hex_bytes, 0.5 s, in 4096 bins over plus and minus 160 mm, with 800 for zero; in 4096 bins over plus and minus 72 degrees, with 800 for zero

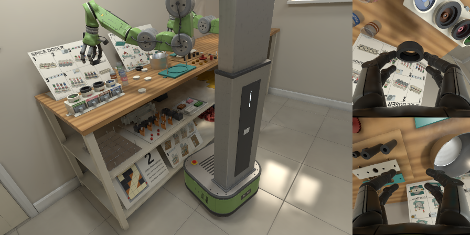R -52 314 1607, -11 98 15, -81 0 -58, 62, tips 19 -39 147, 18 39 146, -18 39 147, -18 -39 147. L -498 281 1124, -34 94 8, -24 -1 -97, 51, tips 18 30 145, 18 -37 148, -18 -43 147, -18 43 147. Base. Camera 1333, -5 53 85, 100 9 0

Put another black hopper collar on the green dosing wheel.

80A8177F38037FE7FF8198008008008008008008008008008008008007FA81B8088058047FEB61800800800800800800800800800800800800802C2C95E
